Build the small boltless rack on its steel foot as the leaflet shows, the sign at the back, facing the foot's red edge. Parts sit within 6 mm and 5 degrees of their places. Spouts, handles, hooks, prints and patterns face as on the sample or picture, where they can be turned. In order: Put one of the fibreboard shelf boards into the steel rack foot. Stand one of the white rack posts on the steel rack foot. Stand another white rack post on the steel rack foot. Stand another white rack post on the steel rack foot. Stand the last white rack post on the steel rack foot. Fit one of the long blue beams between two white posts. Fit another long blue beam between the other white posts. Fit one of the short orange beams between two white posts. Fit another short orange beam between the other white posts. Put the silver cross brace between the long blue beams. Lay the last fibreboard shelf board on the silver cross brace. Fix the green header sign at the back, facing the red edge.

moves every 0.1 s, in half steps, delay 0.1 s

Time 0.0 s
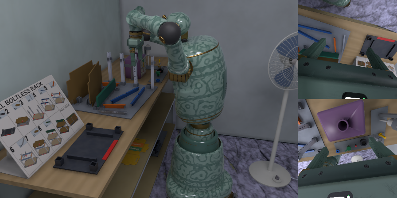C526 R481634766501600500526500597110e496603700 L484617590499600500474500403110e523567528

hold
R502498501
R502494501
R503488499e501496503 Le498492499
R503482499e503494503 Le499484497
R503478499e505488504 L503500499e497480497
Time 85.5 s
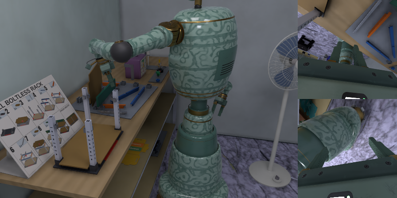C526 R621753691466587464561550561110e594656685 L451649589528596498483507598030e472585526

L502542587498470512500
L505542586498470512500
L507542585498468512500
L507542585498468512500
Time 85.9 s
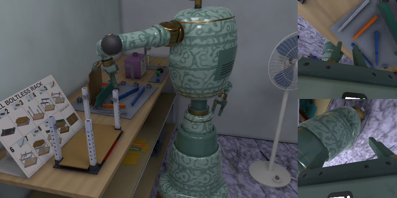C526 R621753691466587464561550561110e594656685 L451658607519598501461507592030e460581538

L509544585498470512500
L511544586498470512500
L512542584499468510500
L512542582498468512500
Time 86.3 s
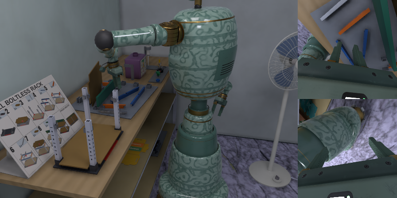C526 R621753691466587464561550561110e594656685 L453667625511599502441505581030e450580556

L514542583498470512500
L515544585498472512500
L515544585499474510500
L517544586499480508500
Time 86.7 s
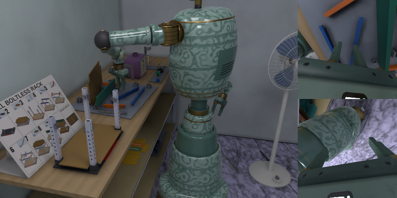C526 R621753691466587464561550561110e593656684 L456676642502600501425501567030e446585577

L519542582499486504500
L514534564e510526571
L509522541502498501500e508514545
L504510518
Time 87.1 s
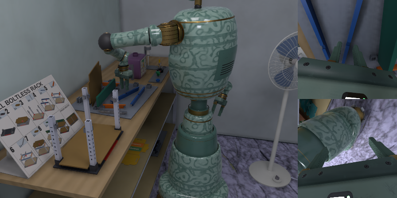C526 R621753691466587464561550561110e593656684 L459684658500600500420500560030e447592596

hold
L500500500
hold
L500502500
L500516500
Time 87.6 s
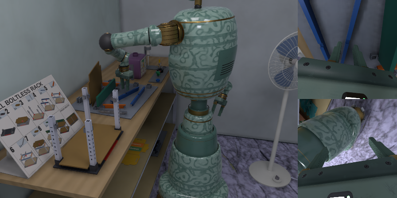C526 R621753691466587464561550561110e594656685 L459685659499600501420499560030e447592598

L500534500
L500544500
L498546499499500502500
L500538500
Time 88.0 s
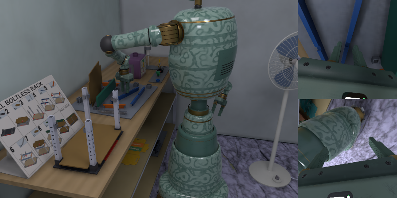C526 R621753691466587464561550561110e594656685 L459690659499600501420499560030e448596600

L500526500
L500512500
L500502500
hold
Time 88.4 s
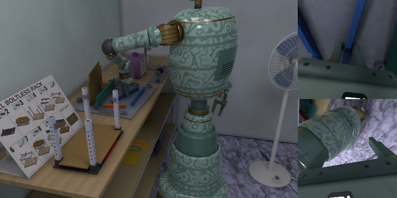C526 R621753691466587464561550561110e594656685 L459697659499600500420499560030e449600601

hold
L500500500500500500469
hold
hold
hold
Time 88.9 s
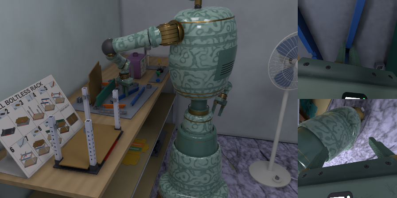C526 R621753691466587464561550561110e594656685 L459697659499600500420499560011e449600601

L500498500
L500490500
L501478498
L497456495
L490436486
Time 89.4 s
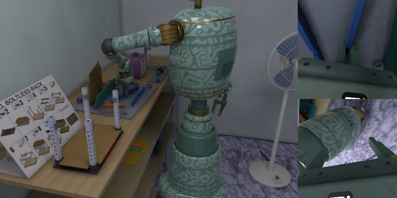C526 R621753691466587464561550561110e594656685 L459694659499600500420499560012e449599601

L475424468500498500500
L460420451500496500500e484442435
L450420441498494499500
L447422438498494499500
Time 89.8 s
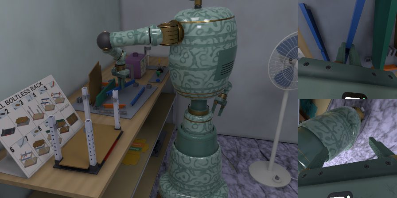C526 R621753691465587464561550561110e594656685 L453678652498600501419498559012e446589591

L444428441
L442434447
L455452459
L471468473500498500500
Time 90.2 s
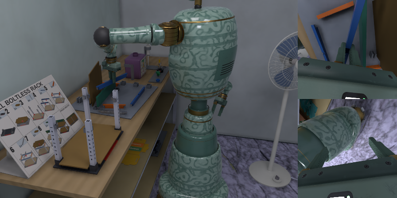C526 R621753691465587464561550561110e594656685 L441664640499600500418499557012e446580575

L485484489
hold
hold
hold
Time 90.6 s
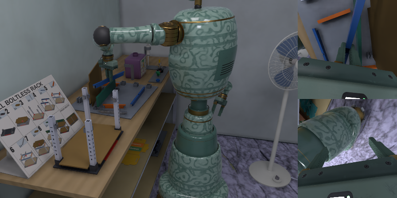C526 R621753691466587464561550561110e594656685 L438661638499600500417499556012e446578571

B499500501
B495503507
B487509520
B477516534
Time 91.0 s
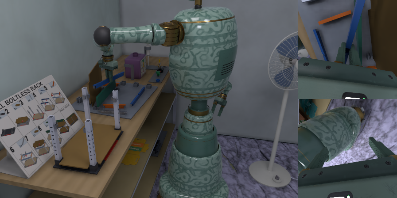C526 R620753690466587463561550562110e593656684 L439661635499600500416499555012e447578569

B469520545
B464523551
B463523552
L502498501 B465521549
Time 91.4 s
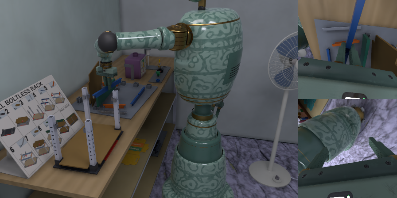C526 R615753682470587460553550569110e589656672 L440661605499600500411499545012e457578540

B471518542
B479514530
B489508516
hold
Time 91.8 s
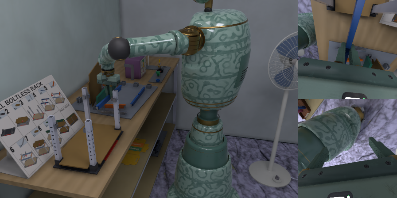C526 R611753671476587457544550575110e586656659 L448661573498600500406498533012e471579512

hold
hold
hold
L501496496
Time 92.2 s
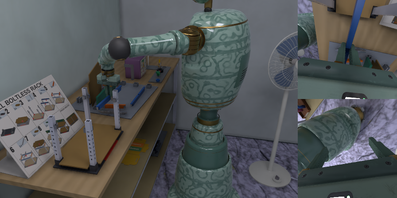C526 R610753671476587456544550575110e585656658 L447661573499600500406499533012e472579510

L496486488
L489472477
L478456452500498500500
L469446430500496500500
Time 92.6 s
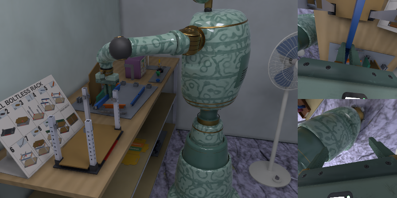C526 R610753671476587456544550575110e585656658 L446657569499600500406499533012e473578508

L464442420500492500500
L462442420498490499500
L460444419498490499500
L460446419500490500500
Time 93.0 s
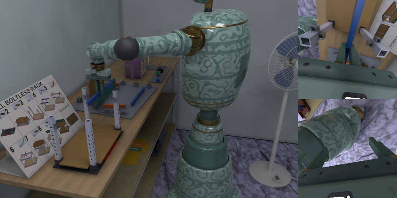C526 R610753671476587456544550575110e585656658 L438645553499600500404499527012e480575497

L457448416
L452452416
L445460418498498499500
L438470420e497486508
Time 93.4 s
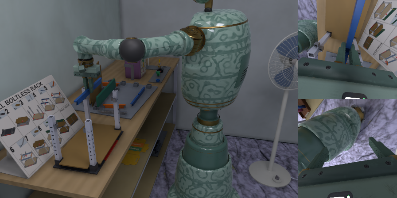C526 R610753671476587456544550575110e585656658 L429635535499600501403499524012e486574491

L431488428
L427504440
L443514457
L462512475
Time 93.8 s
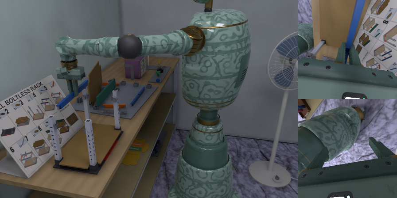C526 R610753671476587456544550575110e585656658 L415634521500600500403500523012e483572494

L483506488
hold
hold
L499498502
hold
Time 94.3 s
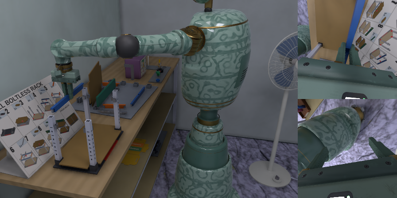C526 R610753671476587456544550575110e585656658 L411635518499600499403499523012e481573497

L499502502
L499506502
L499510502
L499516502
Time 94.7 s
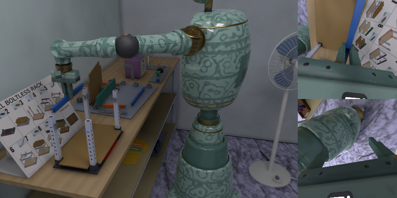C526 R610753671476587456544550575110e585656658 L411636519499600499403499523012e480573498

L500522500
L500526500
L501526498
L502530494
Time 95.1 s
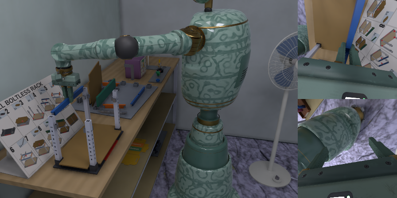C526 R610753671476587456544550575110e585656658 L411640520499600500403499523012e480574498

L501528490500500500500
hold
hold
hold
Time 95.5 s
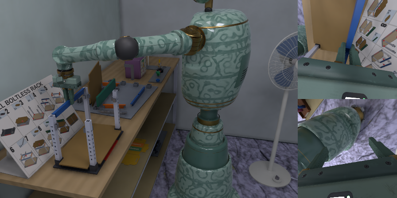C526 R611753671476587456544550575110e585656658 L411643520498600499403498524012e480575498

L499518489
L499526489
L500534487501500498500
L499538485
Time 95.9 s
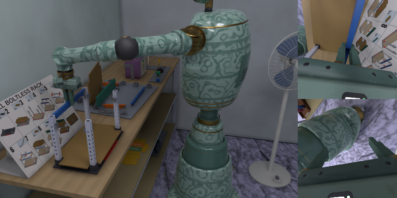C526 R611753671476587456543550575110e585656658 L411644520498600500403498524012e479576498

L499540485
L499540485
L500538487
L500536487
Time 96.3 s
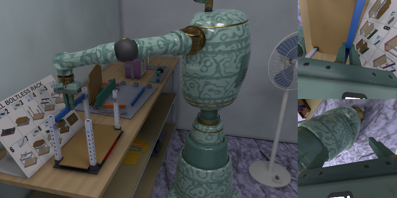C526 R611753671476587456543550575110e585656658 L411649519498600498403499524012e479578499

hold
hold
L499518496
L501510498
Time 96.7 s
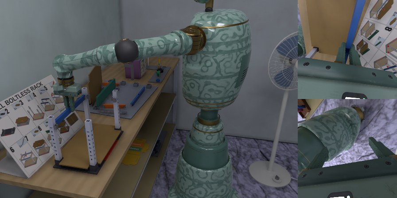C526 R611753671476587456543550575110e585656658 L411651518499600501403499524012e479579499

hold
L503508499
hold
hold
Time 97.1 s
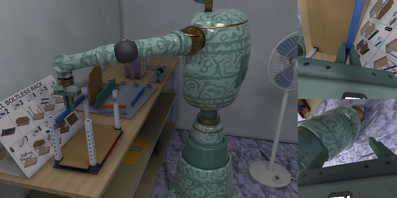C526 R610753671476587456543550575110e585656658 L411651518499600501403499524012e479578499

L500510500496500499518
hold
hold
hold
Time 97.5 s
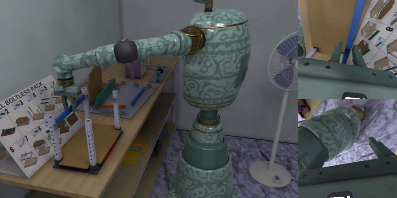C526 R610753671476587456544550575110e585656658 L411652518500600500403500524030e479579499

L503496499
L503488499
L503478499502500501500
L506460502
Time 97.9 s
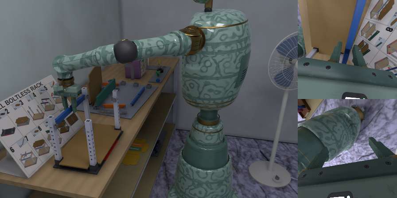C526 R610753671476587456544550575110e585656658 L411651518499600499403500524030e479578499

L516444510502500501500
L540444532
L562454553
L575466565
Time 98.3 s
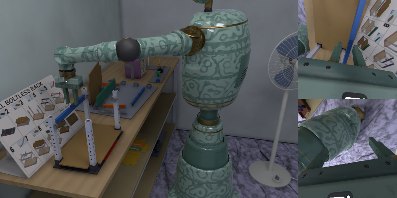C526 R610753671476587456544550575110e585656658 L415642521499600501403499524030e482575495

L575476572e521494482
L571490579e508494496
L565502588e493494508
L560516592e483494520
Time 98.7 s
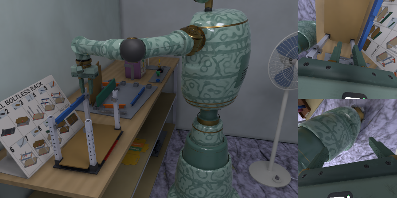C526 R610753671476587456544550575110e586656658 L430636536498600500403498523030e486574490

L553524592
L551530593
L546534594
L543538592
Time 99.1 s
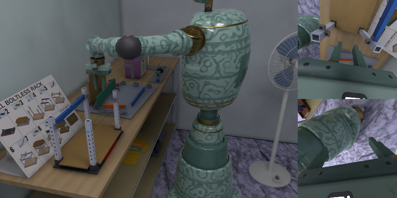C526 R610753671476587456544550575110e585656658 L441640555498600500403498524030e481573496

L542542594
L540542594e461504571
L538542593
L538544593501502498500
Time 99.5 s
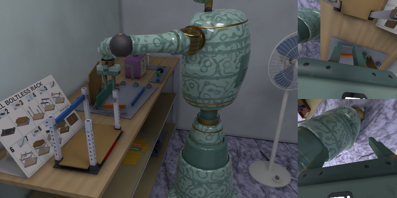C526 R610753671476587456544550575110e586655658 L450649575499600500403499524030e473574509

L538546593
L538544593502502501500
L538542593502502501500
L538542593
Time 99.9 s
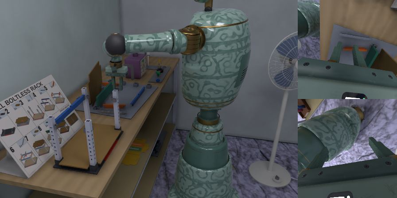C526 R610753671476587456544550575110e586655658 L457658594499600500403499525030e467579527

L538544593500502500500e493528597
L538544593e499528597
L538542593
L536540592502502501500
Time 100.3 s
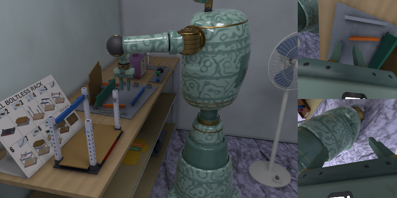C526 R610753671476587456544550575110e585656658 L465667614499600500403499526030e465585547

L539542591
L539542591
L536542592500502500500
L535542590
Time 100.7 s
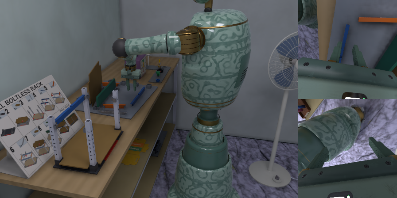C526 R610753671476587456544550575110e585656658 L473676634499600500404499527030e470593567

L535538584
L527528564
L516518541
L506510519
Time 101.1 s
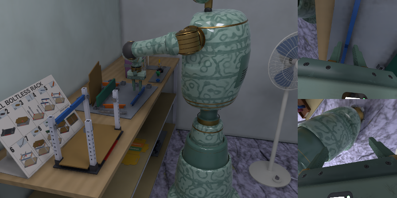C526 R610753671476587456544550575110e585656658 L480683651499600499404499528030e479600584

hold
hold
L500498500
L500502500
L499516502
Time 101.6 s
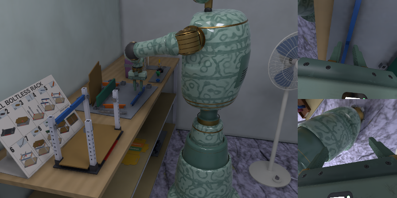C526 R610753671476587456544550575110e585656658 L480685653499600500404499528030e481601586

L499532502
L499544502
L500546500
L501538498
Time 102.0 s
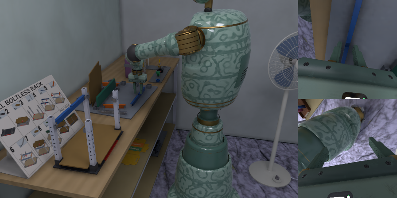C526 R610753671476587456544550575110e585656658 L480689653499600500404499528030e484605588

L500526500502500501500
L500512500
hold
hold
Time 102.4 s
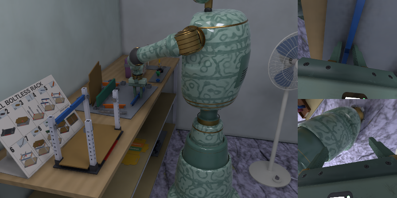C526 R610753671476587456544550575110e585656658 L480697654499600500404499528030e486609589

hold
L500500500500500500470
hold
hold
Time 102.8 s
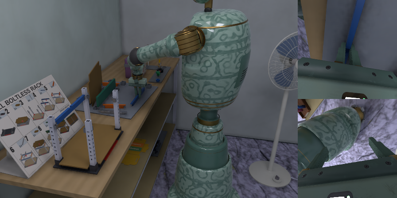C526 R610753671476587456544550575110e585656658 L480697654499600501404499528011e486609589

hold
L501494498
L501486498
L497470495
L494450487
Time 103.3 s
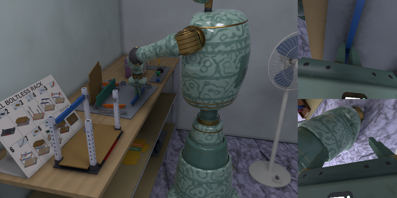C526 R610753671476587456544550575110e585656658 L480695653499600501404499528012e485609588

L486436468
L473434442
L463434422
L459436414
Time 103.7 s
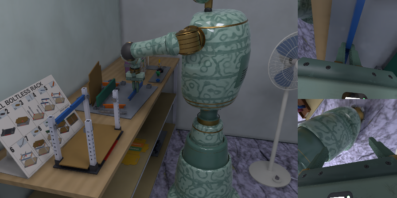C526 R610753671476587456544550575110e585656658 L476683645498600501404498528012e477600580

L460440413498498499500e458446412
L460442413e467448415
L459442414498498499500e475452411
L458442412e482454409
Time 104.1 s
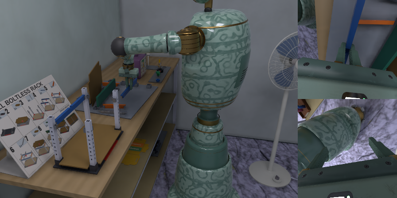C526 R610753671476587456544550575110e585656658 L468670627499600501404498527012e468589561

L458442412498498499500e488456410
L458442412e496456412
L460442413500498500500
L460442411
